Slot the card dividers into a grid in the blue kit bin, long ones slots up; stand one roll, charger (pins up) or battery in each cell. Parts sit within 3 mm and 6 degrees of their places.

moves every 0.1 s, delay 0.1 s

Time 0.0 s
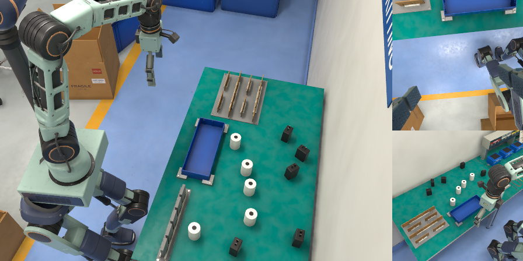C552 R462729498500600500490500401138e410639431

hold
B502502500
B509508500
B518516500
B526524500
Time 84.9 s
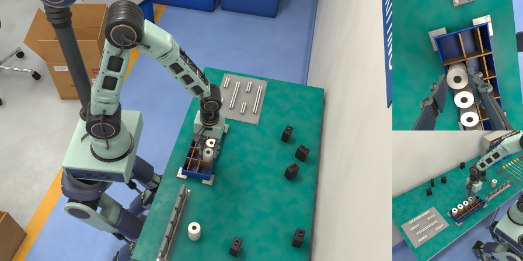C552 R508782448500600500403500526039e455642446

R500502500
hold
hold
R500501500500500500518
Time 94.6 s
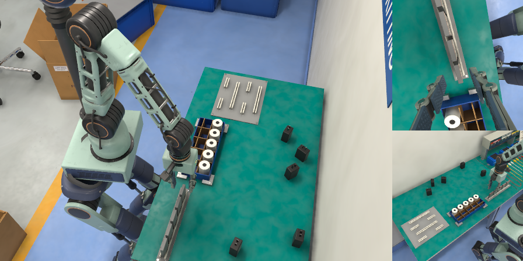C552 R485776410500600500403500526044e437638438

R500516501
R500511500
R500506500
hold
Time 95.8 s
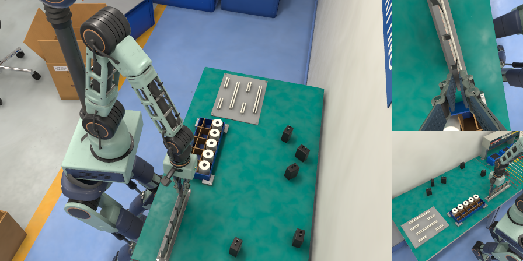C552 R485783410500600500404500527009e444640436

R500493500
R500482500
R502474507
R506473518
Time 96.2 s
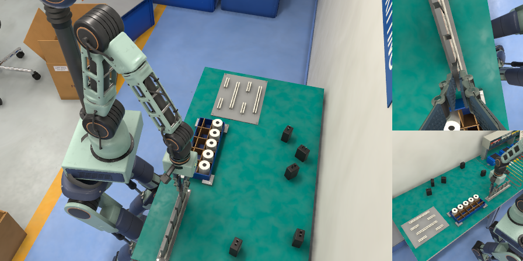C552 R485779410500600500404500527009e440639437

R512479532
R515491543
R516498551
R515500553
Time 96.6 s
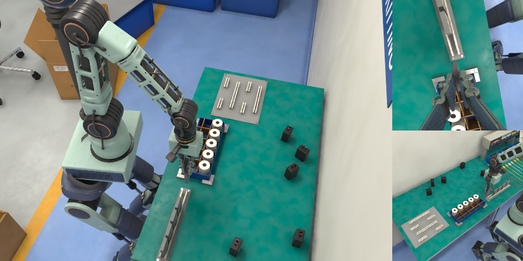C552 R490771426500600499404500527009e432638441

R514500553
R513501554
R512501554
R511501554
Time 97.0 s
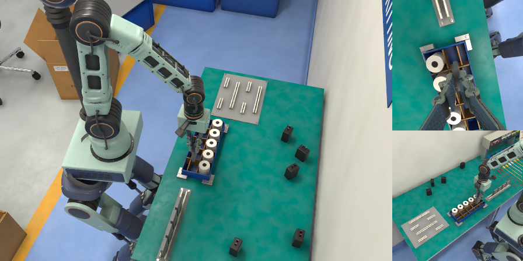C552 R496771448500600499404500527009e435638443

R510500554
R508500555502499500500
R507501554
R506501553
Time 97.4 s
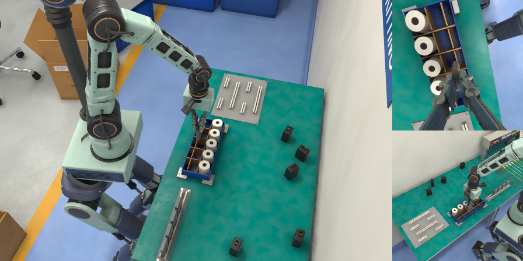C552 R500771471500600499403500526009e441639448

R504501546
R503500533
R501500519
R500500508
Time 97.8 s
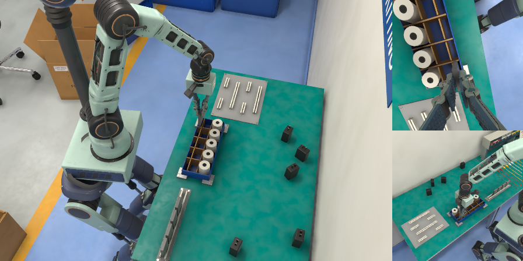C552 R502771489500600500403500526009e448641453

hold
hold
hold
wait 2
R500500499
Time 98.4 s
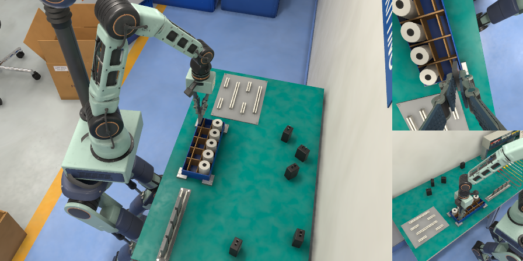C552 R502771490500600500403500526009e449641454

hold
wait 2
R501507499
R501514498
R501521498e518506503
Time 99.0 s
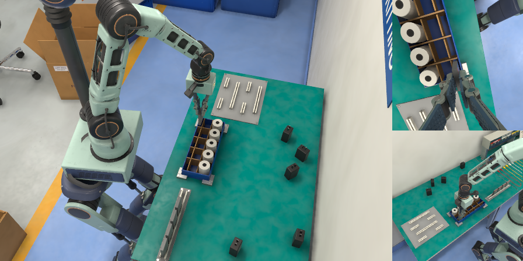C552 R502773489500600500403500526009e449641454

R500523499e519507504
R500521500e516507505
R500514501
R500507500
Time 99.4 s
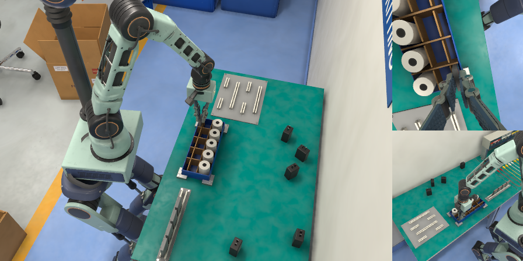C552 R502781489500600500403500526009e457644456

hold
hold
R500501500500500500517
hold
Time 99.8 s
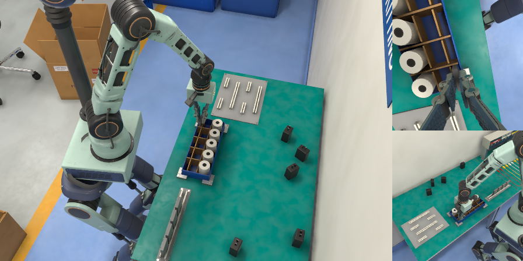C552 R502783489500600500403500526009e458645456

hold
hold
hold
hold
R500490500
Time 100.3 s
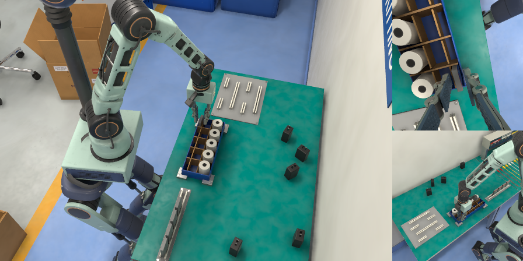C552 R502783489500600500403500526026e458645456

R500474500
R499469489
R497479470
R495490455
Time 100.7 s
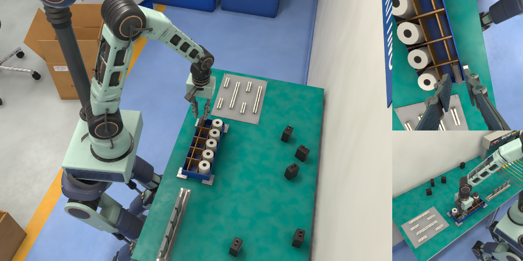C552 R502775487501600500403500526026e451642453

R494497450
R493500449
R492501448
R491501448
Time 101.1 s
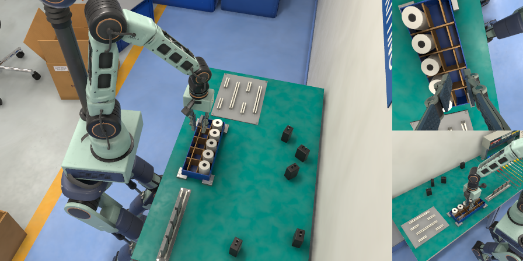C552 R499772467500600501403500526026e442639447

R490502448
R489502449
R489501449498500500500
R488501449
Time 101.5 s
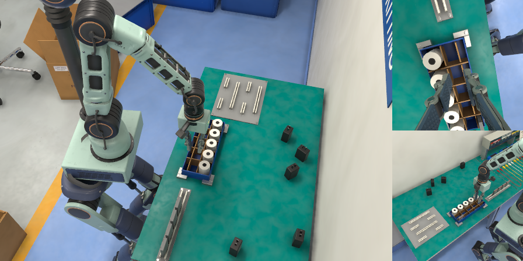C552 R495773445500600502403500526026e436638443

R487501449
R486502449
R486501449
R485501450
